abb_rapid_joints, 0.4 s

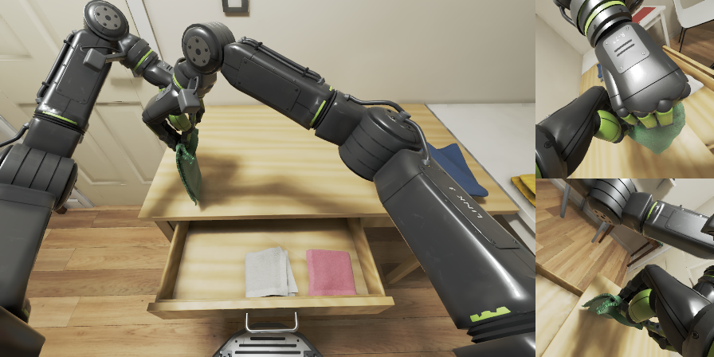R joints 88 -7 -68 64 89 -71 -24, 474 203 1029, 7 4 -100, -2 100 4, 2, tips 14 30 124, 21 47 125, 3 47 126, -12 47 121, -28 49 109. L joints 77 29 -40 60 95 -105 -56, 552 188 1031, -7 -4 -100, 0 100 -4, 2, tips 16 -32 124, 22 -50 126, 2 -48 126, -13 -46 122, -27 -49 109. Torso joints 380. Base. Head 0 49. Camera 103 3 1345, 66 0 -75, 0 -100 0
T_ROB_R: MoveAbsJ [87.6,-6.8,-68.0,64.5,88.8,-70.9,-23.7], vmax, fine, tool0;
T_ROB_R: g_MoveTo 2.4;
T_ROB_R: Set_thumb [13.7,29.7,123.7];
T_ROB_R: Set_index [20.8,47.0,124.5];
T_ROB_R: Set_middle [3.0,47.1,125.6];
T_ROB_R: Set_ring [-12.3,47.1,121.4];
T_ROB_R: Set_little [-28.0,49.3,109.3];
T_ROB_L: MoveAbsJ [77.2,28.6,-40.4,60.4,94.7,-104.8,-55.7], vmax, fine, tool0;
T_ROB_L: g_MoveTo 2.0;
T_ROB_L: Set_thumb [15.7,-32.0,124.5];
T_ROB_L: Set_index [21.9,-50.0,125.6];
T_ROB_L: Set_middle [1.8,-48.2,126.2];
T_ROB_L: Set_ring [-12.8,-46.4,121.9];
T_ROB_L: Set_little [-27.1,-48.9,109.5];
Set_torso [379.7];
Set_base [0.0,0.0,0.0];
Set_head [0.1,48.8];

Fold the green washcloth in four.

T_ROB_R: MoveAbsJ [94.6,-5.1,-79.7,63.1,101.2,-62.8,-25.4], vmax, fine, tool0;
T_ROB_R: g_MoveTo 0.0;
T_ROB_R: Set_thumb [19.4,65.0,108.2];
T_ROB_R: Set_index [18.2,27.6,114.5];
T_ROB_R: Set_middle [5.3,36.7,119.6];
T_ROB_R: Set_ring [-12.2,47.2,121.7];
T_ROB_R: Set_little [-27.9,49.5,109.2];
T_ROB_L: MoveAbsJ [77.9,28.4,-41.7,58.8,94.9,-104.1,-57.0], vmax, fine, tool0;
T_ROB_L: g_MoveTo 0.0;
T_ROB_L: Set_thumb [19.9,-70.1,106.3];
T_ROB_L: Set_index [18.2,-28.2,114.0];
T_ROB_L: Set_middle [5.6,-36.2,119.4];
T_ROB_L: Set_little [-27.5,-49.3,109.5];
Set_torso [381.1];
Set_base [0.0,-0.1,0.0];
Set_head [0.0,48.8];
